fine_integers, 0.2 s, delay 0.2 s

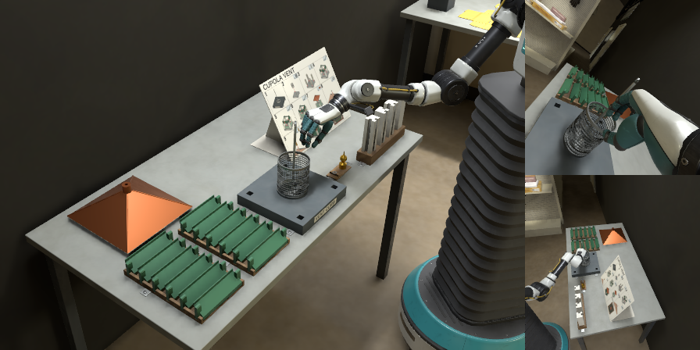R 688 -117 194, 44 17 -88, 80 38 47, 25, tips 15 27 124, 24 66 125, 6 67 125, -10 41 65, -22 40 59. Base. Camera 1185 1420 1222, -18 -79 -58, -98 21 1
68804,-11748,19372,15028,23551,5686,2457,1464,2686,12400,2410,6615,12503,608,6672,12527,-992,4093,6544,-2188,3964,5923,0,0,0

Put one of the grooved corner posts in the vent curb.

68021,-12154,20134,15031,23567,5680,2445,1459,2696,12400,2412,6608,12504,605,6665,12530,-993,4008,6618,-2086,3863,5995,6,6,2
